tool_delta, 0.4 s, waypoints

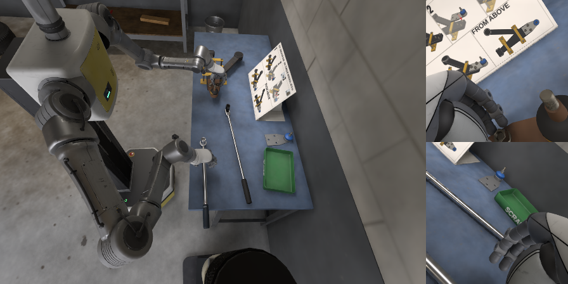R 11 879 389, 0 100 0, 97 0 25, 43, tips 14 21 134, 25 81 135, 7 80 136, -11 81 131. L 92 931 966, -1 100 2, -99 -1 -10, 23, tips 15 -31 134, 26 -70 135, 6 -70 135, -11 -44 70. Base. Camera 1025, 6 87 50, 100 -7 0

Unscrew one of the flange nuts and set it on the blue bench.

R500500500500500500501t500499500m500500500r500500500 L499500500502501608499t500500500i500501500m500500500r500500500 B500500500
